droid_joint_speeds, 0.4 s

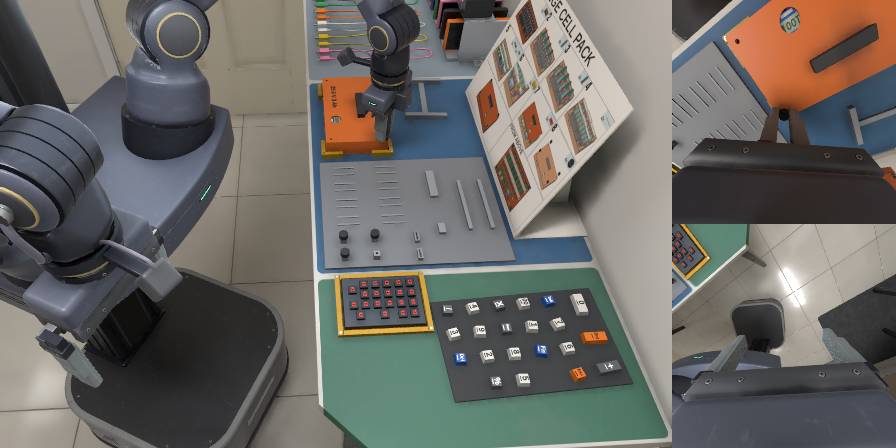R joints -20 -4 -16 116 -23 70 12, 327 -263 277, 0 0 -100, 0 -100 0, 110. L joints 53 36 34 111 -59 45 -168, 388 370 50, 0 0 -100, 14 99 0, 14. Torso joints 542. Base. Camera 629 -432 777, -25 58 -77, 92 40 1

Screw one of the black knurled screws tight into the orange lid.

[0.00, 0.00, 0.00, 0.00, 0.00, 0.00, 0.00, 0.00, 0.00, 0.00, 0.00, 0.00, 0.00, 0.00, -0.01, 0.73, 0.000, 0.000, 0.000, 0.000]
